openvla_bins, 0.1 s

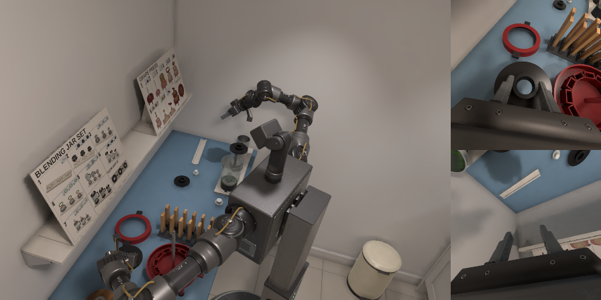R 4 -194 1953, -67 32 67, -50 48 -72, 56. L -396 424 1430, -5 14 99, 99 11 4, 49. Base. Camera 1364, 10 -79 -60

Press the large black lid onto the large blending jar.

128 128 128 128 128 128 129 137 109 124 127 135 134 91 128 128 128
